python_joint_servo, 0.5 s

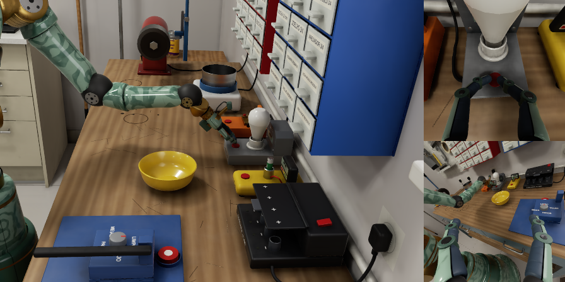R joints 17 25 11 119 98 -92 67, 338 -120 269, 16 95 -28, 91 -25 -32, 83, tips 0 -50 96, 0 49 97. L joints 20 25 24 71 5 -52 102, 443 503 56, 56 46 -69, 63 -77 0, 6, tips 0 8 96, 0 -8 97. Torso joints 517. Camera 1044 -373 585, -54 71 -45, 77 63 6
right.servo_j([0.292, 0.428, 0.191, 2.085, 1.717, -1.612, 1.170])
right.gripper.move(0.083)
right.move_thumb(0.000, -0.050, 0.096)
right.move_index(0.000, 0.049, 0.097)
left.servo_j([0.357, 0.437, 0.423, 1.233, 0.084, -0.916, 1.778])
left.gripper.move(0.006)
left.move_thumb(0.000, 0.008, 0.096)
left.move_index(0.000, -0.008, 0.097)
torso.move(0.517)

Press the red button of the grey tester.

right.servo_j([0.294, 0.428, 0.190, 2.083, 1.717, -1.612, 1.170])
left.servo_j([0.373, 0.434, 0.418, 1.166, 0.077, -0.862, 1.775])
left.gripper.move(0.005)
left.move_thumb(0.000, 0.009, 0.096)
